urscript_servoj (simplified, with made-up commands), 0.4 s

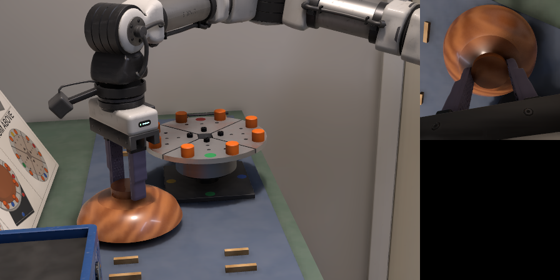R joints 33 101 -90 94 -80 89 19, 763 137 74, 1 0 -100, 66 -75 0, 46. Torso joints 571. Camera 589 959 446, 6 -94 -35, -100 -6 -3
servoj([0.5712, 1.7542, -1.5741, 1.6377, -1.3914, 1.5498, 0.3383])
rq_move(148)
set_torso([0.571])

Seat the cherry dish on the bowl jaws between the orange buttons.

servoj([0.5878, 1.8634, -1.4544, 1.5929, -1.2776, 1.6688, 0.3106])
rq_move(175)
